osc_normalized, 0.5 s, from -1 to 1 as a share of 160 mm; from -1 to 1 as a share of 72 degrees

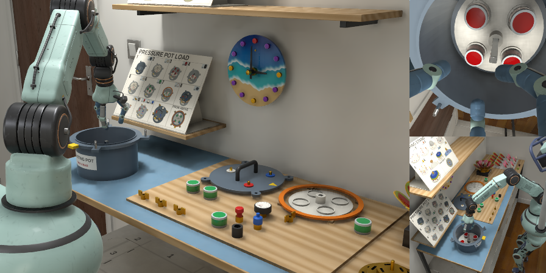R 489 416 180, 15 15 -98, -90 44 -7, 52, tips 0 -41 147, 26 15 147, -26 15 147. Base. Camera -559 -1017 658, 70 65 -29, 68 -74 0

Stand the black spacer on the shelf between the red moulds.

[-0.108, -0.741, -0.084, -0.007, 0.031, -0.088, 0.44, 0.000, 0.040, -0.007, -0.036, -0.021, -0.011, 0.034, -0.020, -0.011, 0.000, 0.000, 0.000]
